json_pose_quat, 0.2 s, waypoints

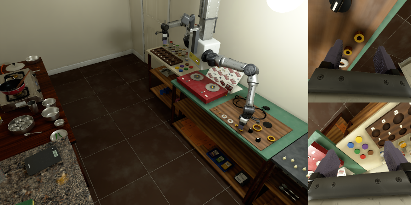R 199 -530 1138, 0 0 -100, -29 -96 0, 94. L 18 774 860, 0 -1 -100, 89 46 0, 67. Base. Camera 1181 1705 2165, -27 -73 -63, -93 36 -1
{"right": {"position": [0.199, -0.530, 1.138], "rotation": [0.001, -0.989, 0.147, -0.001], "gripper": 0.094}, "left": {"position": [0.018, 0.774, 0.860], "rotation": [0.003, 0.521, 0.854, -0.001], "gripper": 0.067}, "base": [0.000, 0.000, 0.000]}

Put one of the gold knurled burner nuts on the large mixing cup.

{"left": {"position": [0.017, 0.775, 0.823], "rotation": [0.002, 0.522, 0.853, 0.000], "gripper": 0.040}}
